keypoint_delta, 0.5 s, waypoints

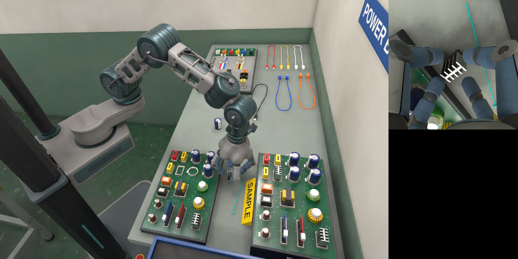R 49 692 524, -10 99 0, 3 0 -100, 42, tips 0 -30 157, 30 0 157, 0 31 157, -31 0 157. Base. Camera 1531, -8 68 73, 99 12 0

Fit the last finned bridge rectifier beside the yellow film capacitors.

R500502500501500482500500518t500511500i488500500m500488500r511500500 B500500500
